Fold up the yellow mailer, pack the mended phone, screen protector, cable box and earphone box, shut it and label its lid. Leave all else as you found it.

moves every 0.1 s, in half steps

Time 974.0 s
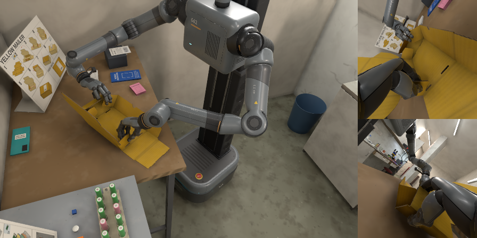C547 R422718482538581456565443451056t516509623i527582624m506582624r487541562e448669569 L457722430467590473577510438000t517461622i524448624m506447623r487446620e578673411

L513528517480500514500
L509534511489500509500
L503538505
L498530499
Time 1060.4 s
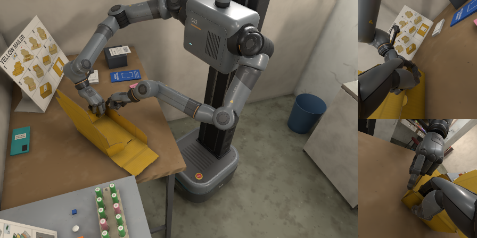C547 R415724470492599493582503442010t517534623i525561624m506560623r486543556e437649558 L439721469469594483590523464000t535423594i529391621m506460564r487462559e557687432

Rt500505499m500501501
Rt500504499i500498499m500501501 Li500496498
Rm500502501 Li500496498
Rt501504499i500499500m500500499r500499502
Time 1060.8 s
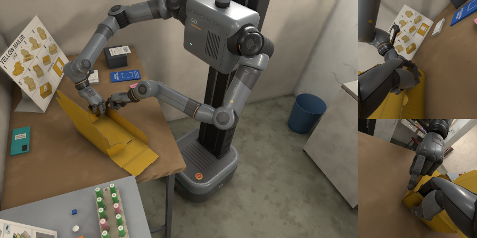C547 R416724470492599494582503442013t515532623i525561624m506562624r486543556e437649558 L439721469470594482591523465000t535423594i530389621m506460564r487462559e557687432

Rt501503500 Li500497498
R501510504r500499503
R501516504t501503499m500501500r500499503 L498500499i500498499
R501518504m500501501r500499504
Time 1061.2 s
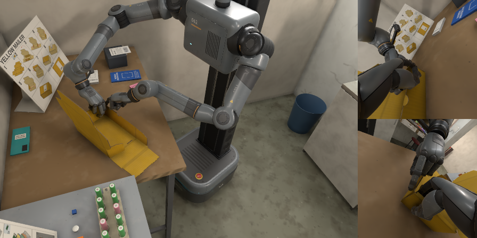C547 R416724470492599493582503443013t516532623i525562624m506561623r486542556e437649558 L439721468470594482591523465000t535423594i530389620m506460564r487462559e557687432

R501520504 Li500499500
L495500496
Ri500499500 L492502493
L491502490
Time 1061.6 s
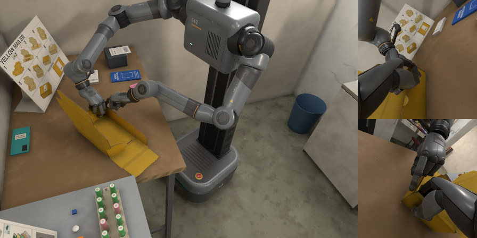C547 R416724470491599493582503443014t516532623i525562624m506562624r486542556e437649558 L438721468469593482591523465000t535423594i530389620m506460564r487462559e556687432

Rr500499505 L492502491i500499500
L492502493i501500500
L494502494
L494502494
hold
